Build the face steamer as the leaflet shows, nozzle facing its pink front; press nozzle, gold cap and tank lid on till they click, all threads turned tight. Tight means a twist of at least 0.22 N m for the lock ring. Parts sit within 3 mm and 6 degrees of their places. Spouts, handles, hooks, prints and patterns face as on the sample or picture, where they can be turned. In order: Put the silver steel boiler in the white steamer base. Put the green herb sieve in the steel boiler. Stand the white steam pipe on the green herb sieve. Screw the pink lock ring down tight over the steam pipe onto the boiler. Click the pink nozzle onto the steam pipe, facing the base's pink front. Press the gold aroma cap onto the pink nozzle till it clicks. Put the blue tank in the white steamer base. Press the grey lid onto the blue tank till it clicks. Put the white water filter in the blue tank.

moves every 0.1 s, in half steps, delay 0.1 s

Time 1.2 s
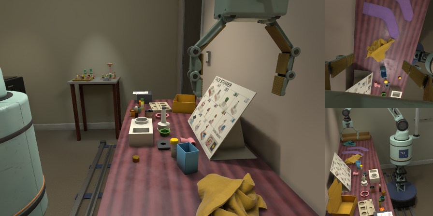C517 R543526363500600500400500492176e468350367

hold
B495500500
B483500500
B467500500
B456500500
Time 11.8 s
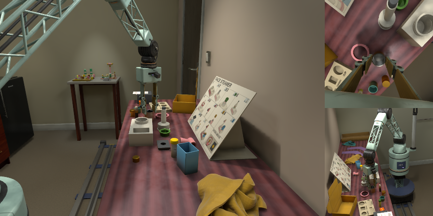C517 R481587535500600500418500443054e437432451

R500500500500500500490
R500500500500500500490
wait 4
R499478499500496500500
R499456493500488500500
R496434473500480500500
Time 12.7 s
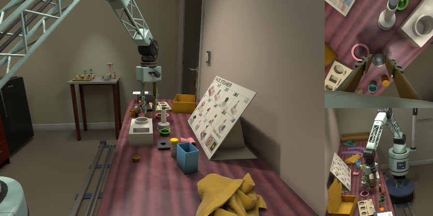C517 R481582534500600500420500440053e436429449

R494428449500476500500
R491430426500476500500
R490442414499478501500
R487458405497480503500
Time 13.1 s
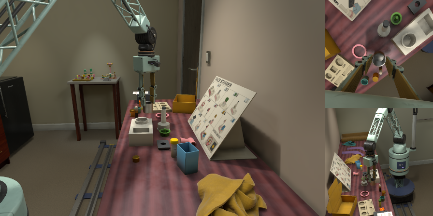C517 R479570523501600502430502428053e432419439

R487464400496482501500
R487472397496484501500
R487480397496482501500
R490494408496480501500
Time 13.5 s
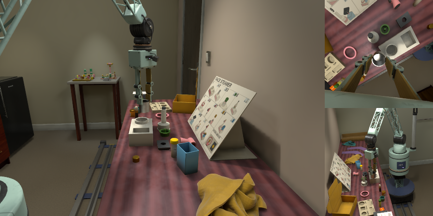C517 R476563499500600503442502419053e427404419

R491506424494478500500
R496518451493482501500
R497520475496486501500
R499520493496492501500
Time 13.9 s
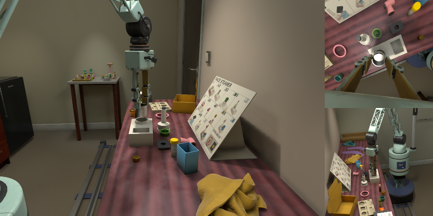C517 R475564488500600501452501412053e426401413

R500514497497494500500
hold
hold
hold
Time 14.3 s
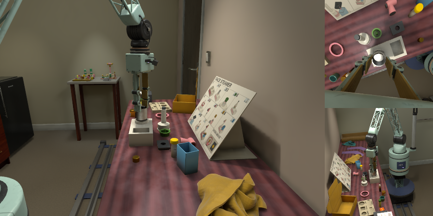C517 R475567487500600500456500410053e427402415

hold
R497506500
R497512500
R500520500
R501524499
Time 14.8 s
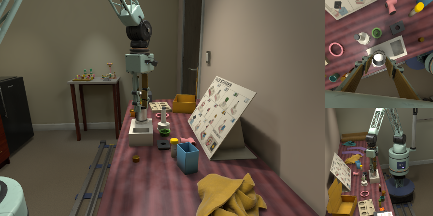C517 R474568487500600500456500410053e427402416

R500532500
R500538500
R500534500
R500524500
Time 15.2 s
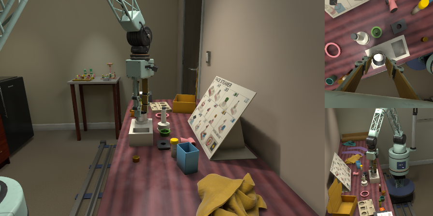C517 R474576487500600500456499410053e430406420

R500514500
R500512500
R500508500
hold
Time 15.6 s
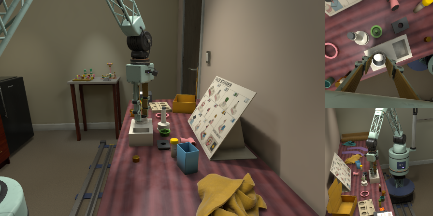C517 R474579487500600500456500410053e431407421

R500502500
hold
hold
R500500500500500500518
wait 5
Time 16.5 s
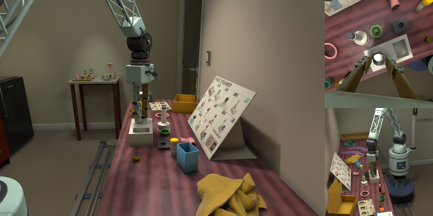C517 R474579487500600500456500410054e431407421

hold
hold
R500498500
R500480500500494500500
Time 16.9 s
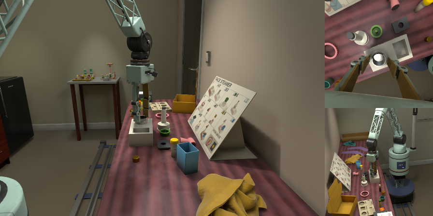C517 R474579487500600500456500410072e431407421

R503462494500488500465
R517454474500478500500
R537464455500472500500
R559488443500470500500
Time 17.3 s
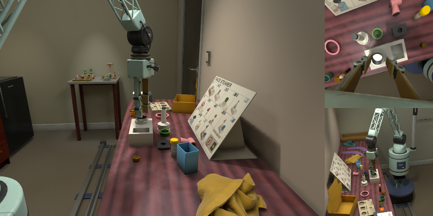C517 R478571482500600500470500405045e430403414

R572514447500470500500
R585530477499470501500
R588532511499470499500
R576542528497472497500
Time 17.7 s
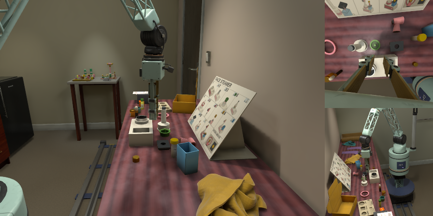C517 R495576477499600501492501400037e441407414

R552546527497476497500
R533542518500482497500
R516534510501488496500
R503522503501494496500
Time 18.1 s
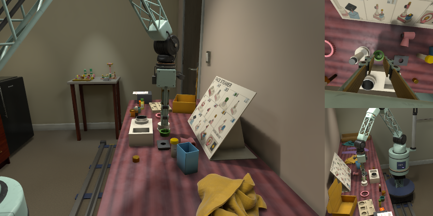C517 R503584481498600499506500400037e449415420

R499516501501496496500
R499508501
hold
R500500500500500500500
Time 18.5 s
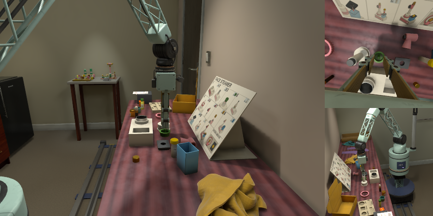C517 R503586481500600500508500400037e449415421

hold
hold
R500514500
R500526500
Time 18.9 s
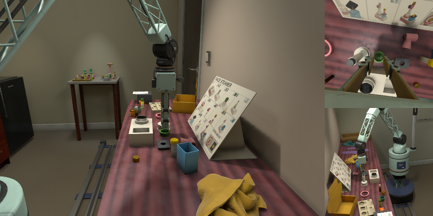C517 R503586481500600500508500400037e449415421

R500528500
R500518500
R500512500
R500508500
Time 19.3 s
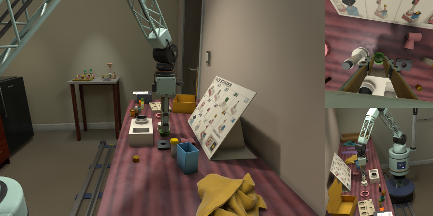C517 R503591481500600500508500400037e451417423

R500504500
hold
R500500500500500500463
hold
R500500500
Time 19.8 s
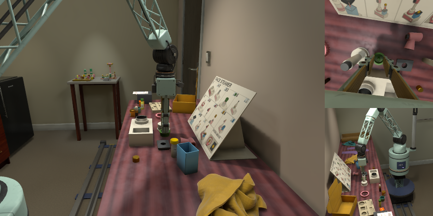C517 R503592481500600500508500400036e452418424

hold
hold
hold
hold
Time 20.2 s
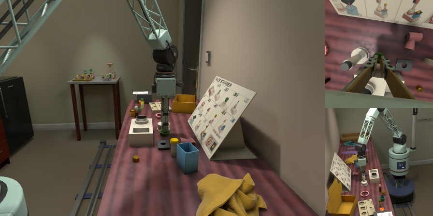C517 R503592481500600500508500400010e452418424

hold
R500480500500498500500
R497456500
R489428503500494500500
R479416504500492500500
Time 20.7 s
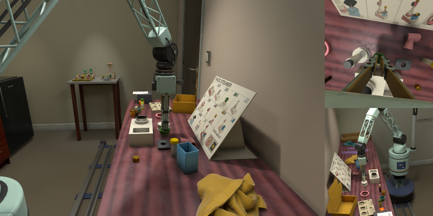C517 R503588481500600500509500400010e450416422

R460412509499492501500
R442418513499492501500
R422438519499490501500
R411456519499490501500
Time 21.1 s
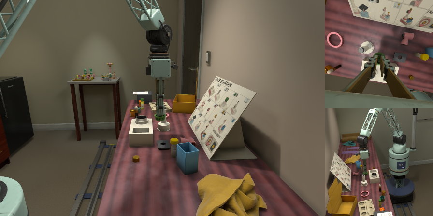C517 R495570483501600501514501401010e438406415

R414480519500492503500
R427498517499492504500
R452518511499494504500
R475526506500494503500
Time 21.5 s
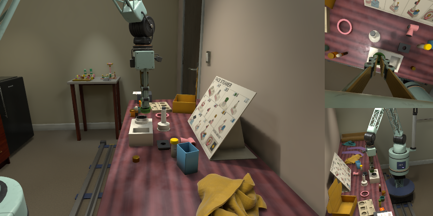C517 R478564486502600500521500402010e427401413

R490524501
R497516500
R500508500
hold
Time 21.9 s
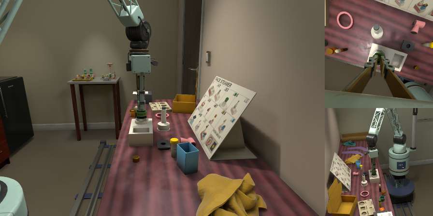C517 R474569487500600500523500403010e427403416

hold
hold
hold
R500506500
R500510500
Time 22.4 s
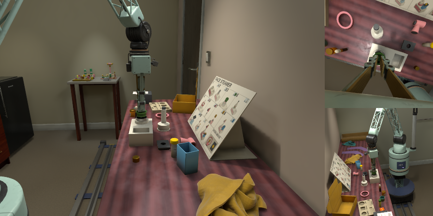C517 R474569487500600500523500403010e427403416

R500512500
R500510500
R500512500
R500512500
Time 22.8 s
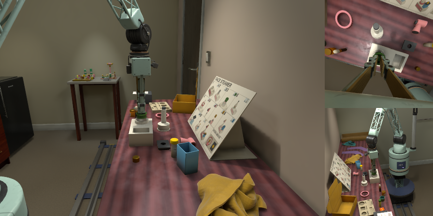C517 R474572487500600500523500403010e428404417

R500512500
R500510500
R500510500
R500510500
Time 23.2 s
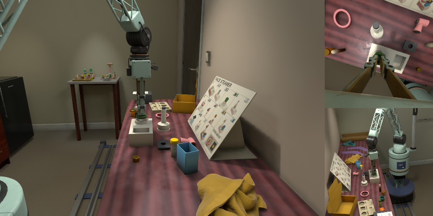C517 R474574487500600500523500403010e429405418

R500508500
R500506500
hold
R500502500
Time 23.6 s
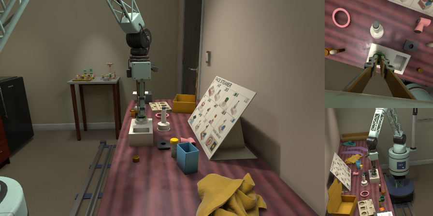C517 R474576487500600500523500403010e429405419

hold
hold
R500500500499500501519
hold
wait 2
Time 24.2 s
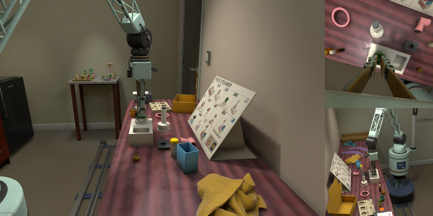C517 R474576487500600499523499403019e430406420

hold
hold
R501490501
R506472503
R523458511500498500521
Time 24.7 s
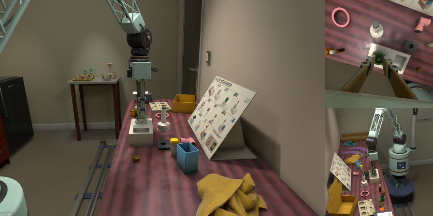C517 R474575487500600499523500403030e430405419

R548452522
R569458535
R581464541
R582476542
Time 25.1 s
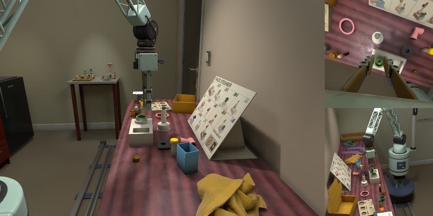C517 R483566492500600500524500403043e432405418

R574486537501498499500
R559496528
R541506518
R523512511
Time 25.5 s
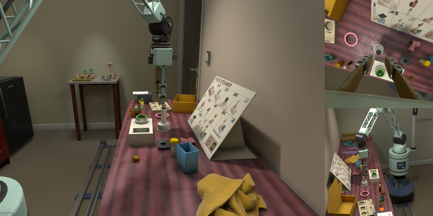C517 R499562500499600499525500403051e441412423

R510512504
R504510501
hold
hold
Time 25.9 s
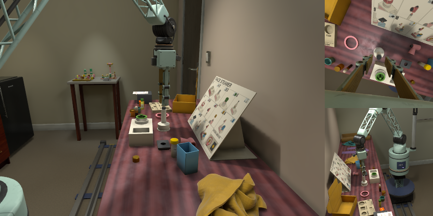C517 R502564501499600500525500403051e442413424

hold
hold
R500520500
R499538499
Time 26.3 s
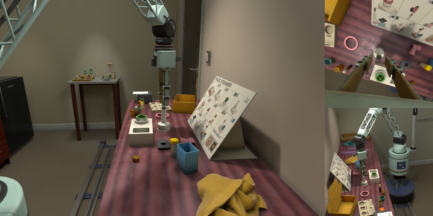C517 R502564501500600500525500403051e442413424

R500550500
R500542500
R500534500
R500526500
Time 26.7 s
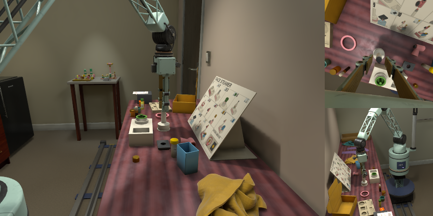C517 R501573501500600500525500403051e444416427

R500514500
R500508500
R500504500
hold
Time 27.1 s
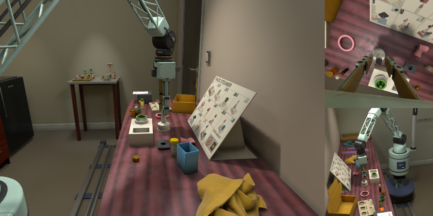C517 R501577501500600500525500403051e445418428

hold
R500498500500500500460
R500500500500500500460
R500500500500500500460
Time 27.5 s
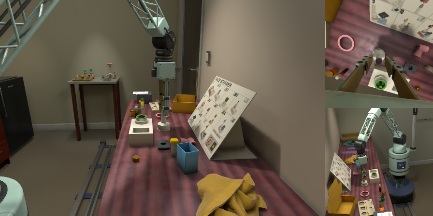C517 R501577501500600500525500403045e445418428

R500500500500500500461
hold
hold
hold
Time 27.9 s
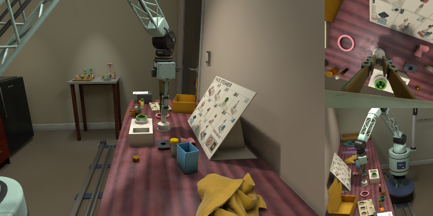C517 R501577501500600500525500403024e445418428

hold
R500478500500498500500
R497452497500496500500
R489422494500494500500
R477410489500494500500
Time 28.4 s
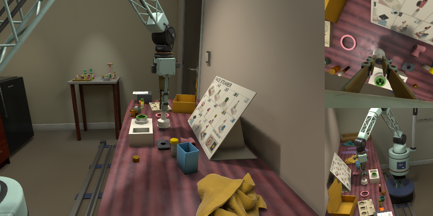C517 R501570500500600500527500404024e444416426

R459408479499492501500
R442416470499490501500
R426432463499492501500
R415450458497492503500
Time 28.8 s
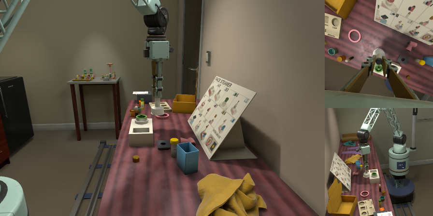C517 R489550495501600501533501406024e430402413

R416478459497492503500
R426502463497490503500
R453522476496492504500
R479530490
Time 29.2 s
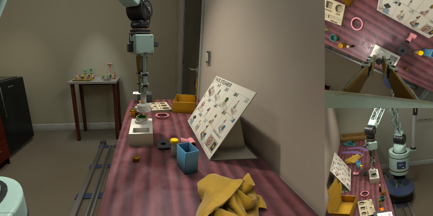C517 R475548488502600501539500408024e421396406

R496530499499498504500
R499520499500498503500
hold
R500502500
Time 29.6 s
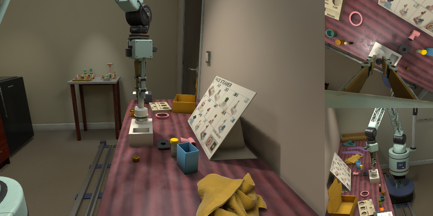C517 R474553487499600500540500408024e422398408

hold
hold
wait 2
R501504501499500499500
R501508501
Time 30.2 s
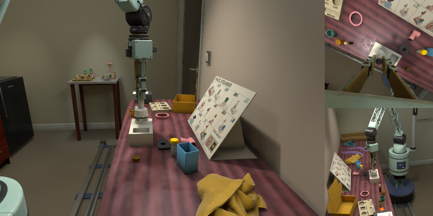C517 R474553487500600500540500408024e422398408

R500512503
R500512500
R500512500
R500510500
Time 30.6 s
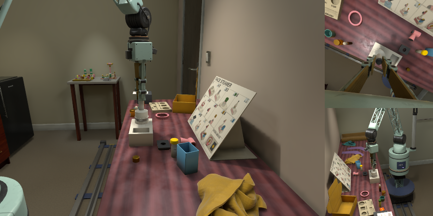C517 R474556487500600500540500408024e423399410

R500510500
R500510500
R500510500
R500506500
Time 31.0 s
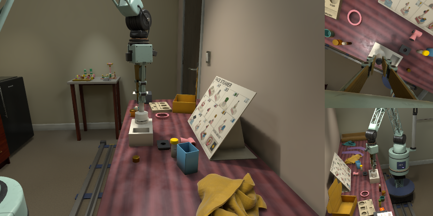C517 R474558487500600500540500408024e424399411

R500504500
hold
hold
R500500500500500500519
hold
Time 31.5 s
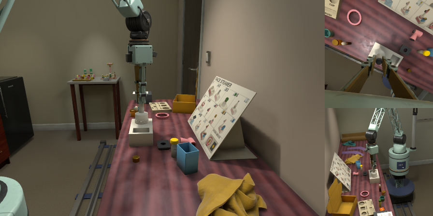C517 R474558487500600500540500408024e424399411

hold
hold
R500496500
R500480500
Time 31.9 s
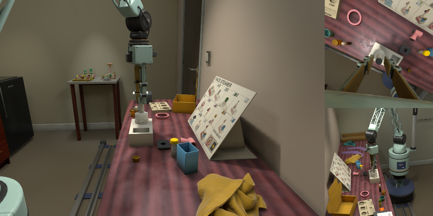C517 R474558487500600500540500408043e424399411

R503460500
R521452510
R542460523500498500540
R565494537499498501540
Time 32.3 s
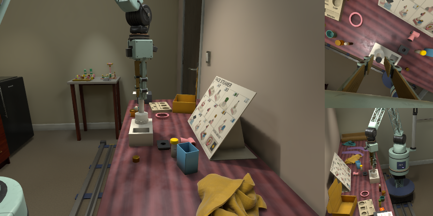C517 R476551488500600500540500408043e423398408

R578524544500500500540
R588548551500500500540
R582552551501500499536
R575556558
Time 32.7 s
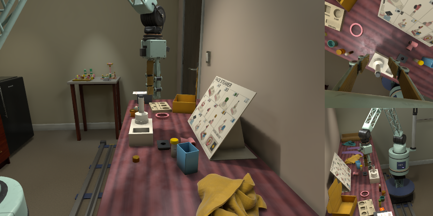C517 R493555498499600499541500409092e437408420

R564558566
R545560579
R527560586
R507558592
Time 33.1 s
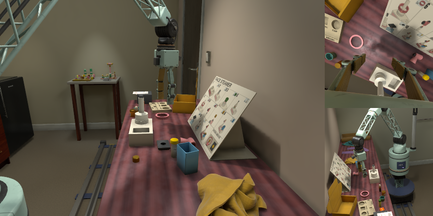C517 R504565510498600499541499409107e445419431

R495556593
R482556595
R478554593
R479554581
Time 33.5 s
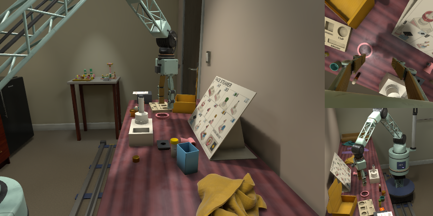C517 R504577529499600498541499409106e448433446

R482550567504498499500
R487542547
R492532528
R497522514
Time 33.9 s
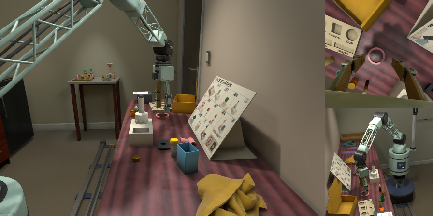C517 R500588544500600498542499409107e448445458

R499516507
hold
hold
hold
